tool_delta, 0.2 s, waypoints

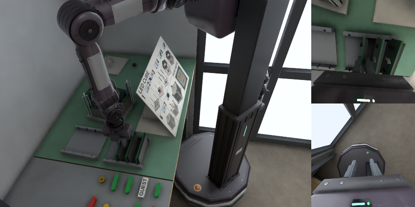R 479 1132 954, 0 100 0, 60 0 -80, 40. L -214 848 589, 0 100 0, 98 0 -22, 11. Base. Camera 1724, -6 72 69, 100 8 0

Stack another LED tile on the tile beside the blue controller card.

R500500500 L500500486500500500489 B500500500
